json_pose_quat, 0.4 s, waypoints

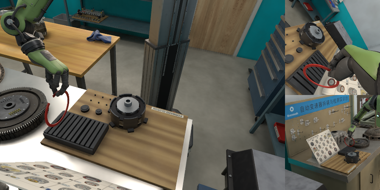R 125 -677 204, 23 -23 -94, 71 71 0, 0, tips 16 41 124, 24 54 125, 8 54 125, -10 42 56. Base. Camera 654 -703 617, -61 44 -66, 53 84 7
{"arm": {"position": [0.125, -0.677, 0.204], "rotation": [0.154, 0.379, 0.911, -0.062], "gripper": 0.000, "thumb": [0.016, 0.041, 0.124], "index": [0.024, 0.054, 0.125], "middle": [0.008, 0.054, 0.125], "ring": [-0.010, 0.042, 0.056]}, "base": [0.000, 0.000, 0.000]}

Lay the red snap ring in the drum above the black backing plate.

{"arm": {"position": [0.172, -0.648, 0.207], "rotation": [0.236, 0.192, 0.950, -0.076], "thumb": [0.018, 0.062, 0.115], "index": [0.022, 0.045, 0.121], "middle": [0.005, 0.043, 0.119], "ring": [-0.010, 0.043, 0.056]}}
